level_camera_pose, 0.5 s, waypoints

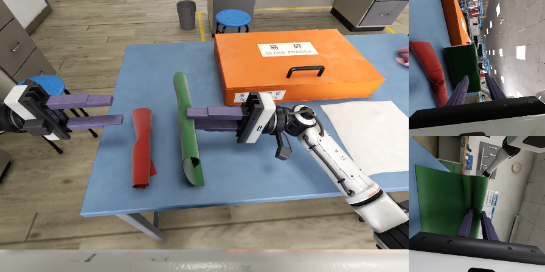R -28 320 270, -99 -13 -9, 13 -99 1, 24. L -202 309 284, 100 0 9, 0 -100 0, 50. Base. Head 0 55. Camera 459, 0 82 57, 100 0 0
R493580317401487491513401501024 L449577321600500509500400500050 B500500500 E500500

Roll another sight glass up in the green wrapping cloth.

R492575318403478491522403502017 L450577321
